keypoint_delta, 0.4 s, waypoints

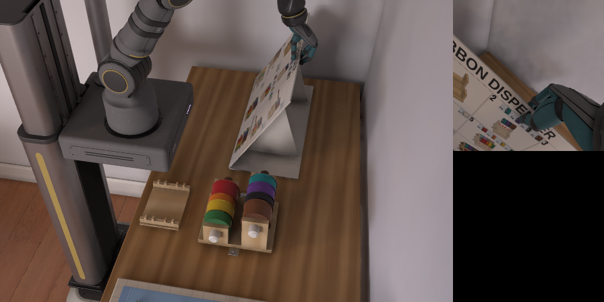R 187 792 1158, -30 95 9, 91 31 -27, 0, tips 12 34 104, 17 44 106, 2 45 105. Base. Camera 1024, 0 70 71, 100 0 0

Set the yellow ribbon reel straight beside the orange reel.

R500500500494498501504501498t500495500i500505499m499505499 B501500500
